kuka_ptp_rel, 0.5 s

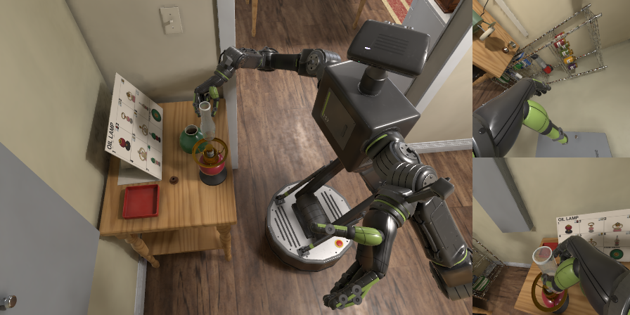R joints 27 55 -6 125 63 -70 75, 486 -225 348, 25 72 -65, 95 -33 0, 21, tips 15 21 124, 15 70 125, 6 45 63, -10 43 56, -22 42 51. L joints 109 78 -52 118 -129 95 -26, 439 441 679, 99 -13 3, -13 -92 38, 96, tips 15 12 123, 21 -106 124, 4 -106 125, -13 -107 122, -28 -104 102. Torso joints 447. Base. Camera 611 519 1195, -17 -52 -84, -95 33 -2

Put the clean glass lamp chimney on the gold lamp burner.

R: PTP_REL {A1 6.99, A2 -5.51, A3 -7.96, A4 -1.08, A5 -4.69, A6 -2.40, A7 1.99}
R: GRIP(5.4)
L: PTP_REL {A1 0.07, A2 0.04, A3 0.06, A4 0.09, A5 0.07, A6 0.09, A7 0.00}
